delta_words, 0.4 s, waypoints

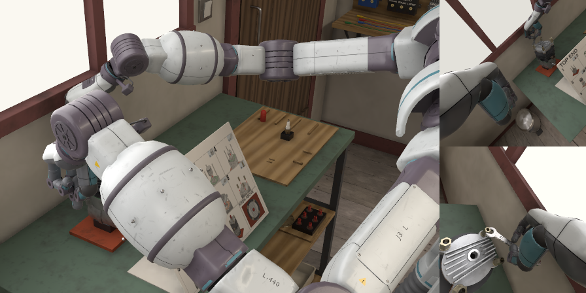R -335 763 1351, -6 99 15, -99 -5 -10, 0, tips 24 45 134, 28 70 136, 9 55 84. L -245 637 852, 0 100 0, 67 0 -74, 0, tips 29 -55 100, 26 -61 154, 8 -55 93. Base. Camera 1038, 2 51 86, 100 -3 0

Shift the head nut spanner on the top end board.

R right 1 near 2 tipaway 0t501512494i502489494m500501496 L right 0t500500500i500501500m500500500 B500500500
